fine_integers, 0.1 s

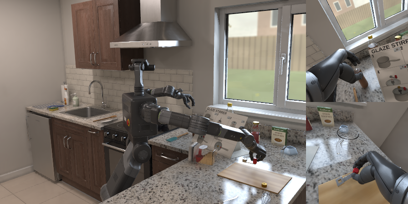R 571 -446 71, 10 41 -91, 97 -24 0, 14, tips 15 30 124, 23 57 125, 6 60 125, -10 43 56, -22 42 51. L 470 218 274, 44 -16 -88, -86 -37 -36, 29, tips 15 -24 124, 24 -68 126, 7 -69 125, -10 -40 66, -21 -39 59. Base. Camera -490 -1790 744, 30 93 -19, 95 -31 -3
57077,-44610,7075,-22251,-17498,-4957,1427,1533,2967,12427,2333,5743,12532,558,6046,12546,-1002,4261,5595,-2179,4186,5105,47006,21829,27357,-24019,16829,-7044,2912,1506,-2437,12426,2363,-6835,12559,662,-6864,12532,-991,-4002,6601,-2097,-3945,5932,0,0,0

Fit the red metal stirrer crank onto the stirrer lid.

56095,-42341,10811,-22583,-17125,-5027,9,1627,4241,12054,2316,5229,12372,549,5367,12270,-1020,4284,5566,-2128,4142,5150,46987,21828,27381,-24020,16829,-7050,2945,1520,-2442,12427,2355,-6778,12555,664,-6867,12528,-996,-3994,6590,-2146,-3952,5874,-5,2,-1
